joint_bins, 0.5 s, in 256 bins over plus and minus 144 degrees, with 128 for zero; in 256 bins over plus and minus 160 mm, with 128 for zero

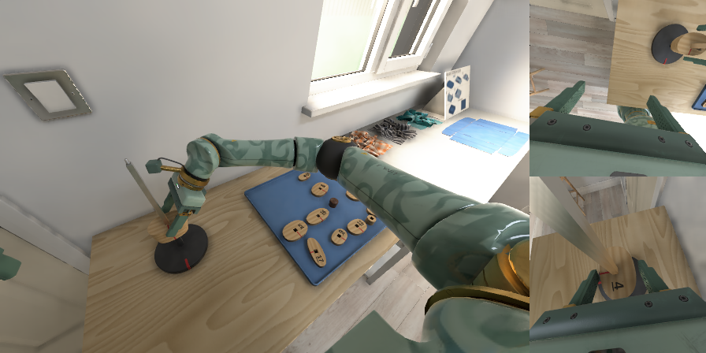R joints 90 21 -83 86 -96 66 -57, 540 55 134, -6 66 -75, 100 9 1, 69. L joints 139 59 -101 122 156 -120 103, 414 256 298, 0 0 -100, 0 -100 0, 110. Torso joints 220. Base. Head -28 42. Camera 193 -39 520, 66 -35 -67, -47 -88 0

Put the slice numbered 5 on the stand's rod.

129 131 129 130 129 130 127 161 128 128 128 128 128 128 128 255 128 128 128 128 128 128
